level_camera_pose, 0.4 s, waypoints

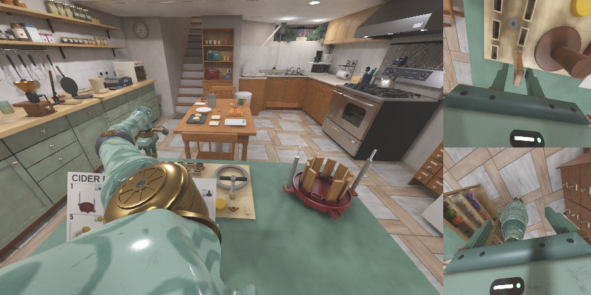R 347 284 -392, -1 100 1, -28 1 -96, 110. L -342 447 653, 0 100 0, -7 0 -100, 36. Base. Head 72 31. Camera 554, 0 51 86, 100 0 0
R587571152499600501472501404110 L415612413500600500493500400036 B500500500 E500500

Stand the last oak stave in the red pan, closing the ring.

L415612413500600500492500400000
